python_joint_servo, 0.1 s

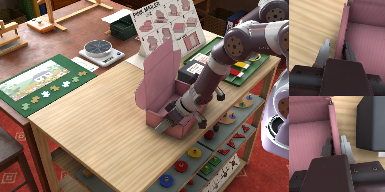R joints -20 14 95 49 -109 20 123, 473 -117 826, 54 -14 -83, 0 -99 17, 21. L joints -20 15 90 56 -114 22 127, 470 119 832, 53 17 -83, 1 -98 -20, 33. Torso joints 759. Base. Camera 64 901 1689, 41 -66 -63, -85 -52 0
right.servo_j([-0.355, 0.248, 1.661, 0.849, -1.908, 0.354, 2.147])
right.gripper.move(0.021)
left.servo_j([-0.343, 0.260, 1.571, 0.975, -1.990, 0.376, 2.224])
left.gripper.move(0.033)
torso.move(0.759)
base.move(0.000, 0.000, 0.000)

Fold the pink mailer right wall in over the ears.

right.servo_j([-0.361, 0.258, 1.668, 0.838, -1.916, 0.377, 2.150])
right.gripper.move(0.018)
left.servo_j([-0.345, 0.263, 1.566, 0.977, -1.985, 0.379, 2.220])
base.move(0.000, 0.001, 0.000)
